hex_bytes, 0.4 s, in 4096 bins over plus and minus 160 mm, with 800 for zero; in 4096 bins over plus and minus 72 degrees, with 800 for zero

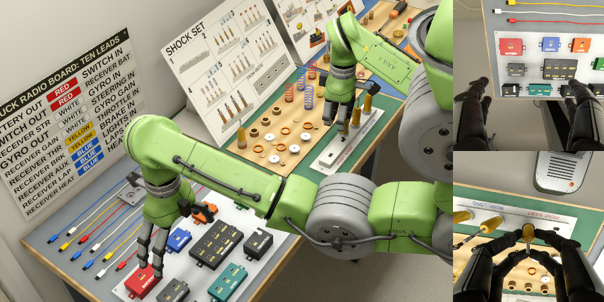R 211 837 964, 0 100 0, -45 0 -89, 14, tips 19 -15 146, 18 15 146, -18 6 143, -18 -6 143. L -157 758 566, 0 100 0, 61 0 79, 126, tips 18 74 147, 18 -74 147, -18 -74 147, -18 74 147. Base. Camera 910, -6 69 72, 100 8 0

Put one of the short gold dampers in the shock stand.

808802878800800800FFF8008008008008008008008008008008008007FB8007FE800800800000800800800800800800800800800800800800800800800
